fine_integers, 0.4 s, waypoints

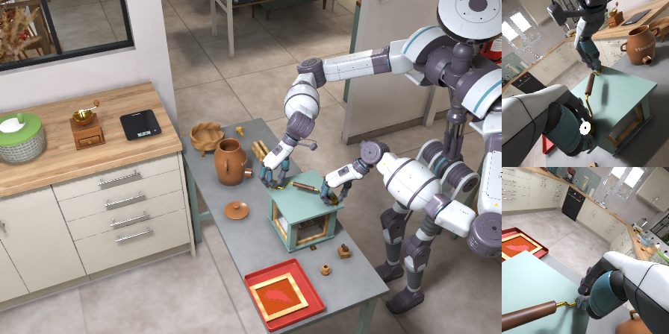R 735 -74 233, -1 2 -100, 100 7 -1, 9, tips 29 46 152, 33 69 153, 9 81 156. L 561 92 227, -1 0 -100, -98 21 1, 23, tips 21 -37 153, 34 -81 155, 9 -80 155. Base. Camera 1320 1166 1514, -27 -70 -66, -93 37 -1
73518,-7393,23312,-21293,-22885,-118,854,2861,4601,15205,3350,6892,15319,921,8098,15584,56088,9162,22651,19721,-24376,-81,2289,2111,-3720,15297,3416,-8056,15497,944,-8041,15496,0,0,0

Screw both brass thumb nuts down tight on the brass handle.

73559,-7941,22839,-21338,-23092,-41,1067,2861,4501,15205,3379,6979,15327,807,8116,15605,56149,9193,22633,19516,-24734,-122,820,2194,-4911,15006,3312,-7323,15285,887,-7288,15245,-17,10,4
